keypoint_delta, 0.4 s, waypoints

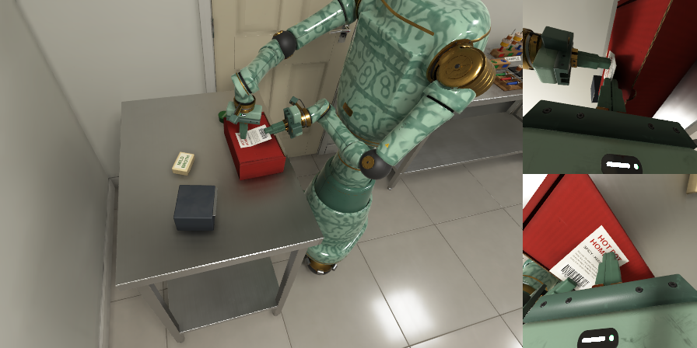R -15 717 773, 0 100 -1, -99 0 12, 0. L 71 709 789, -92 25 -29, 24 97 8, 0. Base. Camera 809, 5 77 64, 100 -7 0

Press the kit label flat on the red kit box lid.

R499503500501500500501500500 L502497500503511501497488499 B500500500
